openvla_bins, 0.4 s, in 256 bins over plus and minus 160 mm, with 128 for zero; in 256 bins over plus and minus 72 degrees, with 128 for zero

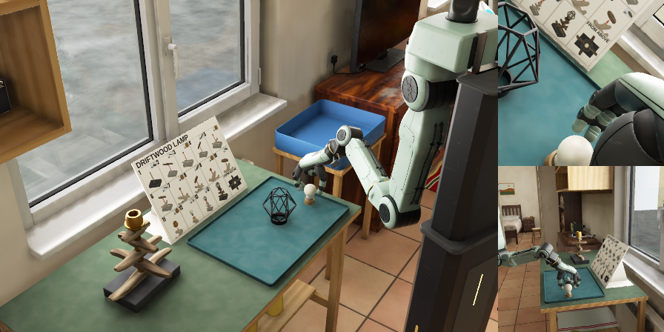R 222 78 2011, 1 85 52, -88 -24 41, 52, tips 20 20 149, 31 92 150, 8 92 150, -13 48 79. Base. Camera 1196, 0 -85 -53

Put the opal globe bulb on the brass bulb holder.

128 129 129 128 128 128 87 128 132 128 128 123 128 128 122 128 128 128 128 128 128 128
